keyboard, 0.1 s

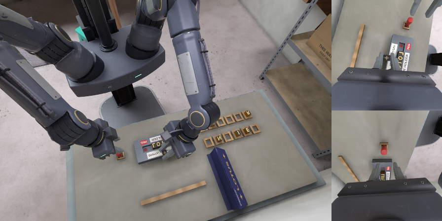R -169 608 200, 28 95 11, -37 0 93, 36. L -7 621 175, -49 85 -22, -41 0 91, 20. Base. Camera 723, 0 88 48, 100 0 0

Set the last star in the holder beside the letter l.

R> a3 f1 e4 l1 L> a15 f1 w9 e2 x20
